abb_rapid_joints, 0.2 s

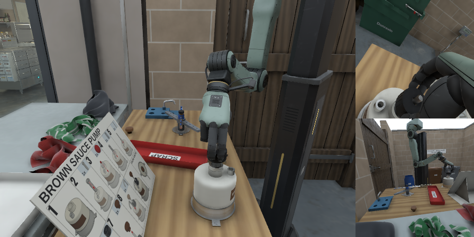R joints -95 1 114 13 -80 -18, -26 471 204, -1 -1 -100, -43 90 0, 48, tips 19 22 148, 31 89 150, 8 90 150, -14 52 67. Torso joints 778. Base. Camera -317 974 531, 62 -69 -38, -74 -67 1
MoveAbsJ [-95.1,0.9,113.6,12.7,-79.7,-18.3], vmax, fine, tool0;
g_MoveTo 48.3;
Set_thumb [19.3,22.4,148.5];
Set_index [30.8,89.1,149.8];
Set_middle [8.4,90.3,150.1];
Set_ring [-13.6,51.8,67.1];
Set_torso [778.3];
Set_base [0.0,0.0,0.0];

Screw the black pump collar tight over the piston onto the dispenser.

MoveAbsJ [-95.1,0.3,111.9,12.8,-77.4,-18.9], vmax, fine, tool0;
g_MoveTo 33.7;
Set_thumb [20.4,39.6,145.8];
Set_index [29.6,81.8,148.7];
Set_middle [8.2,80.1,147.8];
Set_ring [-13.5,51.9,67.1];
